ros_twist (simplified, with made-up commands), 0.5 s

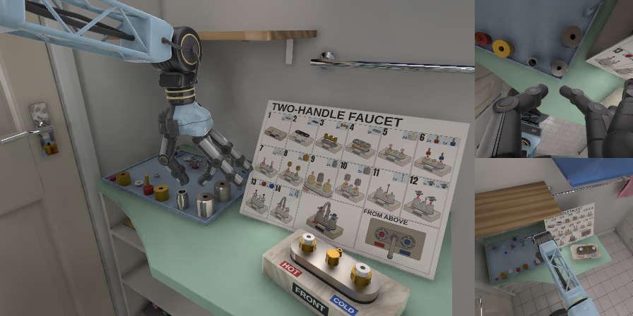R 660 56 941, 4 -4 -100, 42 -90 5, 21, tips 0 -23 175, 30 125 157, 0 21 178, -30 119 162. Camera 249 -393 1250, 72 56 -40, 61 -79 -1

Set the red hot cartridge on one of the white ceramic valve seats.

twist: {linear: {x: 0.008, y: 0.227, z: -0.012}, angular: {x: -0.02, y: 0.00, z: 0.23}}
gripper: {position: 0.021}
thumb: {thumb_x: 0.000, thumb_y: 0.000, thumb_z: 0.000}
index: {index_x: 0.000, index_y: 0.000, index_z: 0.000}
middle: {middle_x: 0.000, middle_y: 0.000, middle_z: 0.000}
ring: {ring_x: 0.000, ring_y: 0.002, ring_z: -0.001}
